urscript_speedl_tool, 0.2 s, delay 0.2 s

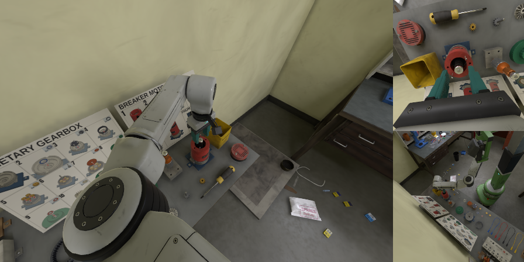R 17 468 339, 0 100 0, -75 0 -66, 46. Base. Head -6 52. Camera 650, 0 79 62, 100 0 0

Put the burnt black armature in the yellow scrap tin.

speedl(in_tool([0.000, 0.001, 0.074, 0.00, 0.00, 0.00]), a=5)
rq_move(131)
set_base([0.000, 0.000, 0.00])
set_head([0.00, 0.00])
